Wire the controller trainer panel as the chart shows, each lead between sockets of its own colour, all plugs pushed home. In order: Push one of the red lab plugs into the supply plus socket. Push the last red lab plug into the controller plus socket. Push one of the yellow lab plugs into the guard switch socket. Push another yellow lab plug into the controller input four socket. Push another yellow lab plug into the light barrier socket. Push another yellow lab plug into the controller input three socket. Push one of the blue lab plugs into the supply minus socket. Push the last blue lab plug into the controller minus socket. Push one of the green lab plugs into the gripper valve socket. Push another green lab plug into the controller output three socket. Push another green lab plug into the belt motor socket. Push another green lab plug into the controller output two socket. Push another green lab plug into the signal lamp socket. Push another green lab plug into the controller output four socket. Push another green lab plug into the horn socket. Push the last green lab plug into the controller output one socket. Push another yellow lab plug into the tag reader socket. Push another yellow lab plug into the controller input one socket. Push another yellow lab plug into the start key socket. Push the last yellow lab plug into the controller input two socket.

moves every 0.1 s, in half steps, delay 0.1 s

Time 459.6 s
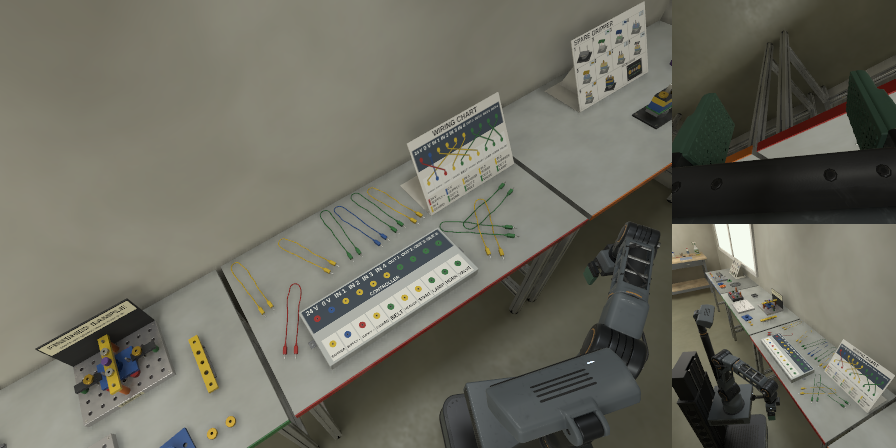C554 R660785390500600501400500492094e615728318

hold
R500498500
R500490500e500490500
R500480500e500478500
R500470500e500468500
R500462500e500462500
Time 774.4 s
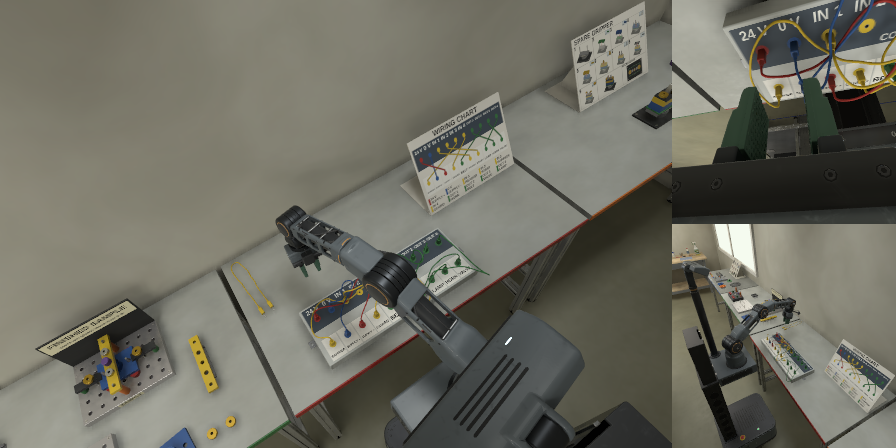C554 R445769404507598481589503545032e504709358

R423494491539492523528
R421504494539492523500
R422514496539492523500
R422526496539492523500
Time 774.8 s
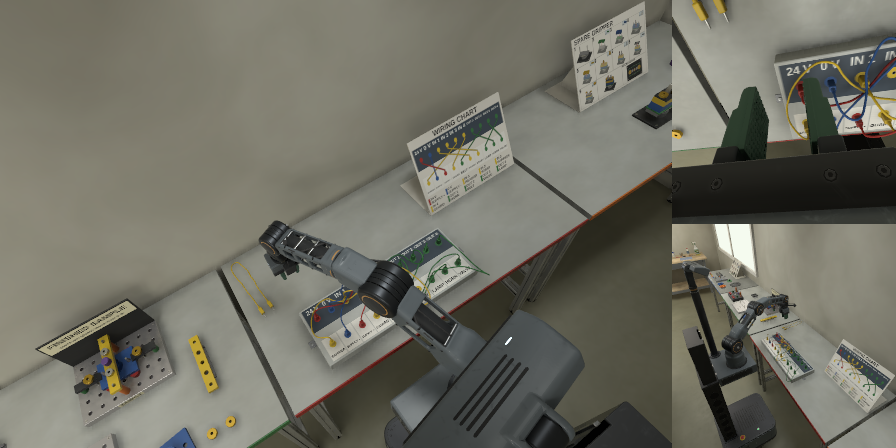C554 R428766402491599509586503551032e502705351

R422536498541494522500
R424552499541494520500
R424566499541494520500
R425584495539492523500
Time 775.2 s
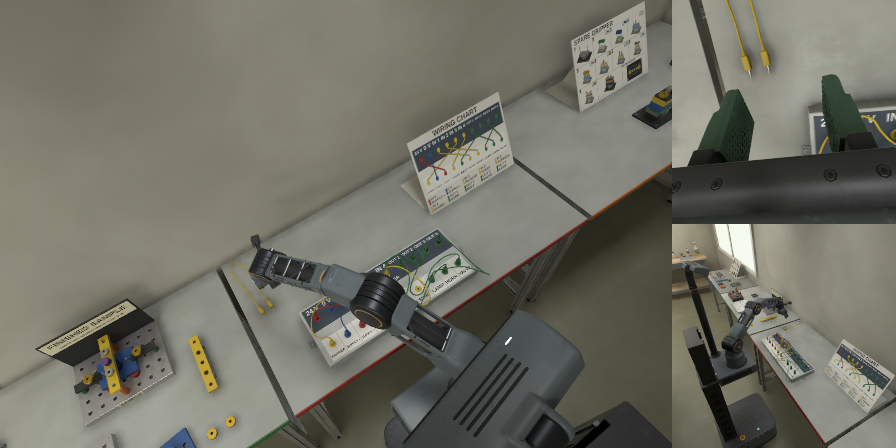C554 R412773402476590536583501555060e496708345

R428596488535490523500
R439606480524488520500
R452604477515488515500
R474584481508492509500
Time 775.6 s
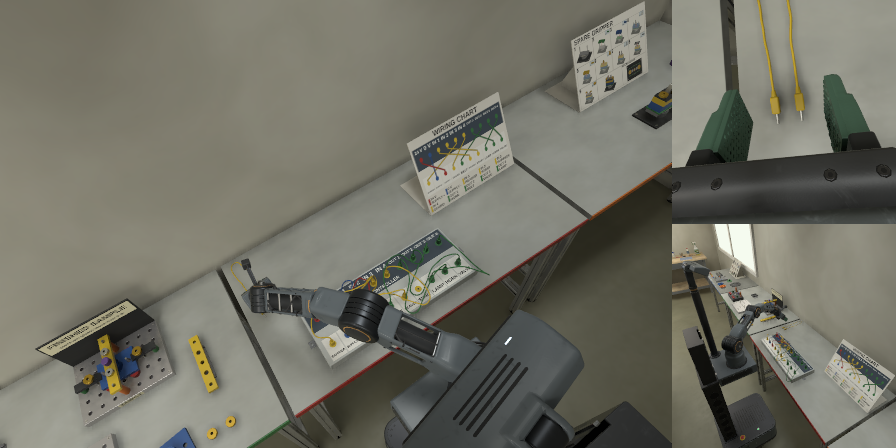C554 R397791400461575554580499560060e488721342

R492560489503494505500
R500530498
R502514502500500500500
hold
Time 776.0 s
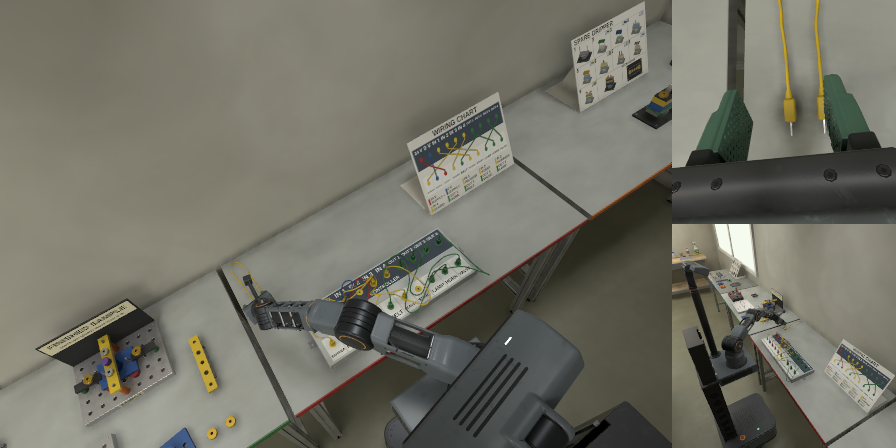C554 R394804397455571554577500564060e485729342

hold
hold
R500502500500500500461
R500512500500502500500
R498522500500506500500
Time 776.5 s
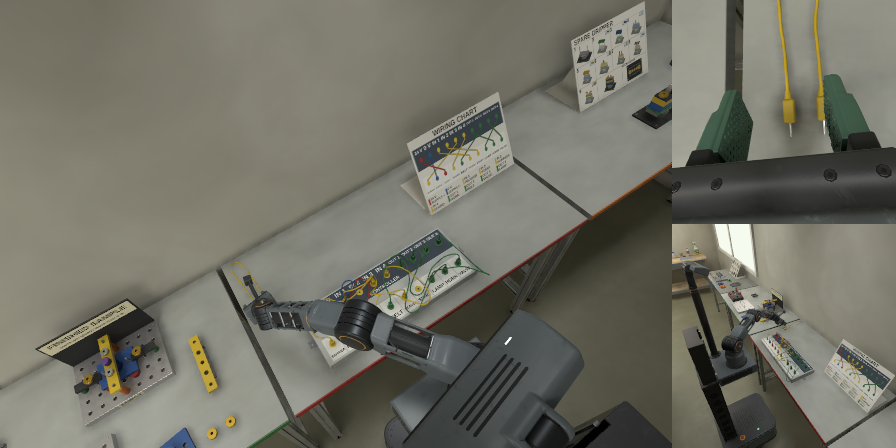C554 R393805397455571555577500563060e485730342

R498528502500508500500
R496528503500506500500
R498532502
R500534500500502500500
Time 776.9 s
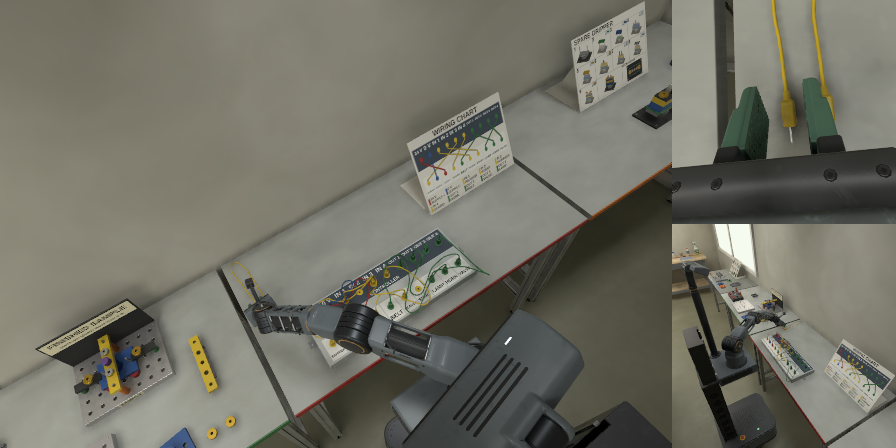C554 R393811397458571556580500560027e484735342

R500528500
R500520500
hold
hold
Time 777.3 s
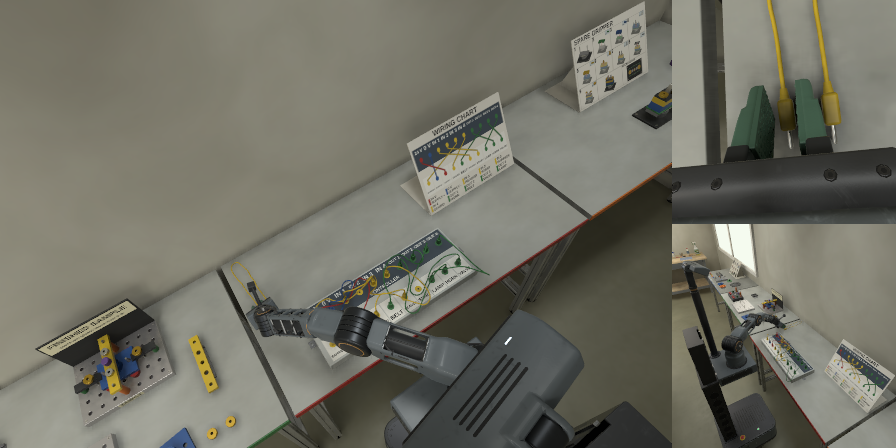C554 R393816397458571557580500559021e483741342

hold
hold
R500500500500500500479
hold
hold
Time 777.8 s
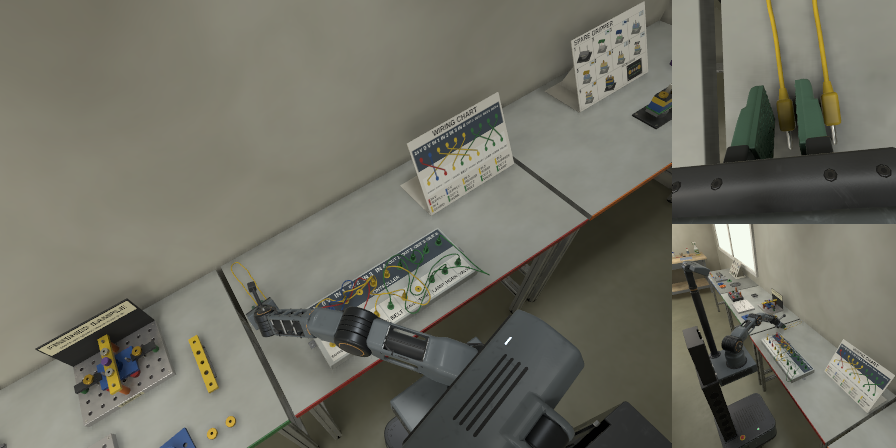C554 R393816398458571557580500559020e483741342

hold
hold
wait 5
R507468507498506500500
R517438513496514501500
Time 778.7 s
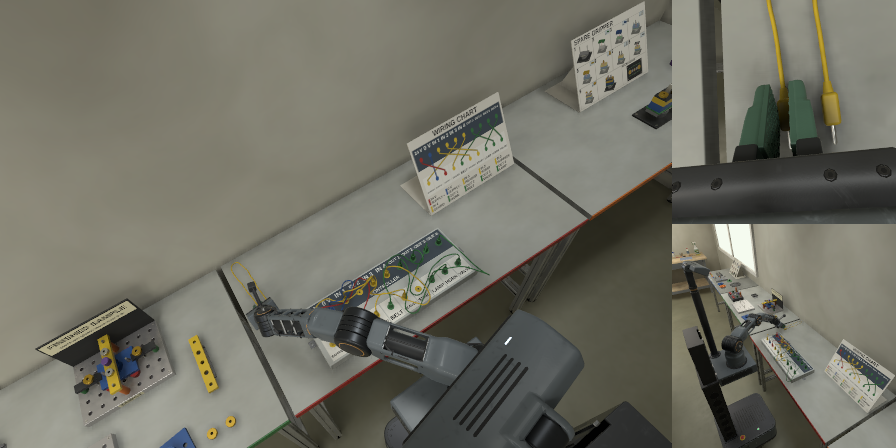C554 R393816398458571557580500559012e483741342

R540418526490528502500
R564420536484544503500
R580428541482554504500
R589442537482558504500
